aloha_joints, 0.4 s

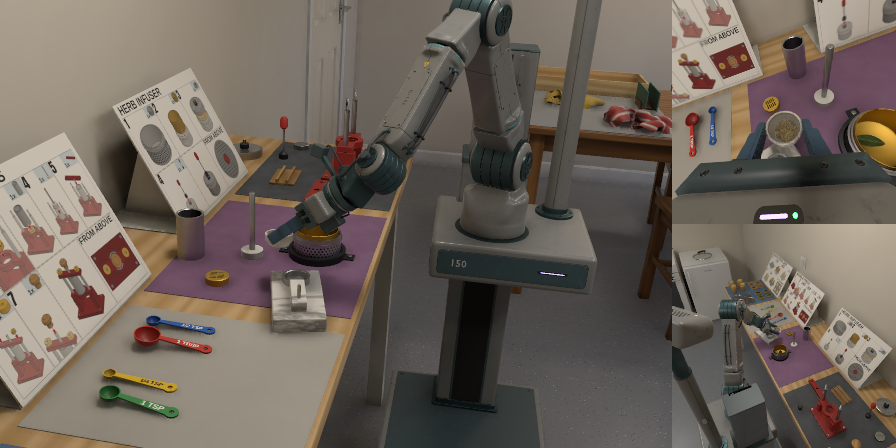R joints 23 26 -7 113 -74 43 -46, 452 -394 101, -4 -77 -64, -97 19 -17, 50. Torso joints 465. Base. Camera 1668 -103 651, -91 -14 -39, -17 98 4
[0.403, 0.449, -0.127, 1.969, -1.283, 0.745, -0.795, 0.46, 0.465, 0.000, 0.000, 0.000]

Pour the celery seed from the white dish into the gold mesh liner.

[0.380, 0.312, -0.178, 2.177, -1.213, 0.774, -0.414, 0.37, 0.465, 0.000, 0.000, 0.000]
